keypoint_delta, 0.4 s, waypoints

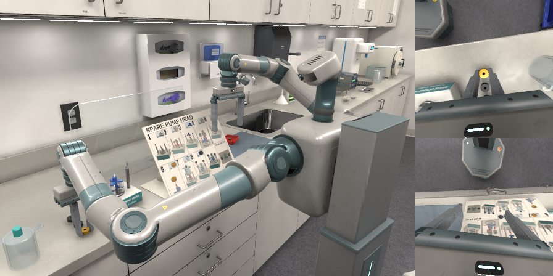R 86 380 1219, 0 100 0, -79 0 -61, 128. L -387 597 811, 0 100 0, -66 0 -75, 26. Base. Camera 615, 0 34 94, 100 0 0

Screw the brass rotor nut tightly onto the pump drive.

R500500500500500500500500500 L504387514508500501492500498 B500500500
